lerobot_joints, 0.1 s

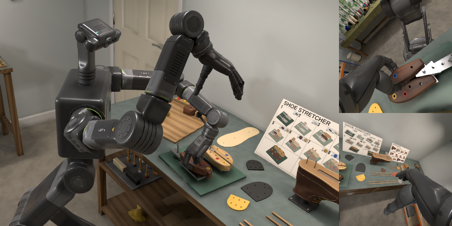R joints 129 48 -64 82 -94 115 -147, 423 -307 578, 0 0 -100, 100 0 0, 96, tips 15 -12 123, 21 106 124, 4 106 125, -13 107 122, -28 104 102. L joints 87 14 -97 72 118 -83 -95, 438 14 94, 9 9 -99, 85 51 12, 38, tips 15 -21 124, 23 -75 125, 6 -73 125, -10 -43 56, -22 -42 51. Torso joints 302. Base. Camera 212 -1266 1022, 7 88 -47, 100 -5 6
{"right_j1.pos": 128.7, "right_j2.pos": 47.8, "right_j3.pos": -64.2, "right_j4.pos": 82.1, "right_j5.pos": -94.0, "right_j6.pos": 115.4, "right_j7.pos": -146.8, "right_grip.pos": 100, "right_thumb_x.pos": 15.0, "right_thumb_y.pos": -12.0, "right_thumb_z.pos": 123.1, "right_index_x.pos": 21.1, "right_index_y.pos": 105.6, "right_index_z.pos": 124.2, "right_middle_x.pos": 4.0, "right_middle_y.pos": 106.3, "right_middle_z.pos": 125.3, "right_ring_x.pos": -12.5, "right_ring_y.pos": 106.7, "right_ring_z.pos": 121.6, "right_little_x.pos": -28.1, "right_little_y.pos": 104.4, "right_little_z.pos": 102.2, "left_j1.pos": 87.1, "left_j2.pos": 13.9, "left_j3.pos": -97.4, "left_j4.pos": 71.7, "left_j5.pos": 118.5, "left_j6.pos": -83.3, "left_j7.pos": -94.6, "left_grip.pos": 40, "left_thumb_x.pos": 15.0, "left_thumb_y.pos": -20.5, "left_thumb_z.pos": 124.1, "left_index_x.pos": 23.4, "left_index_y.pos": -74.7, "left_index_z.pos": 125.2, "left_middle_x.pos": 6.3, "left_middle_y.pos": -72.5, "left_middle_z.pos": 124.8, "left_ring_x.pos": -9.9, "left_ring_y.pos": -42.7, "left_ring_z.pos": 55.9, "left_little_x.pos": -21.8, "left_little_y.pos": -41.7, "left_little_z.pos": 50.6, "t1.pos": 301.6, "forward.pos": 0.0, "left.pos": 0.0, "turn_left.pos": 0.0}

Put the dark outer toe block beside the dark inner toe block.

{"right_j1.pos": 128.7, "right_j2.pos": 47.8, "right_j3.pos": -64.2, "right_j4.pos": 82.1, "right_j5.pos": -94.0, "right_j6.pos": 115.4, "right_j7.pos": -146.8, "right_grip.pos": 100, "right_thumb_x.pos": 14.9, "right_thumb_y.pos": -12.0, "right_thumb_z.pos": 123.1, "right_index_x.pos": 21.1, "right_index_y.pos": 105.6, "right_index_z.pos": 124.3, "right_middle_x.pos": 3.9, "right_middle_y.pos": 106.3, "right_middle_z.pos": 125.3, "right_ring_x.pos": -12.6, "right_ring_y.pos": 106.7, "right_ring_z.pos": 121.6, "right_little_x.pos": -28.2, "right_little_y.pos": 104.3, "right_little_z.pos": 102.2, "left_j1.pos": 86.7, "left_j2.pos": 13.8, "left_j3.pos": -97.5, "left_j4.pos": 71.4, "left_j5.pos": 118.2, "left_j6.pos": -83.1, "left_j7.pos": -94.9, "left_grip.pos": 24, "left_thumb_x.pos": 17.2, "left_thumb_y.pos": -45.2, "left_thumb_z.pos": 117.3, "left_index_x.pos": 21.9, "left_index_y.pos": -59.7, "left_index_z.pos": 122.2, "left_middle_x.pos": 5.5, "left_middle_y.pos": -59.9, "left_middle_z.pos": 120.9, "left_ring_x.pos": -10.1, "left_ring_y.pos": -42.9, "left_ring_z.pos": 55.7, "left_little_x.pos": -21.1, "left_little_y.pos": -40.9, "left_little_z.pos": 51.2, "t1.pos": 301.6, "forward.pos": 0.0, "left.pos": 0.0, "turn_left.pos": 0.0}
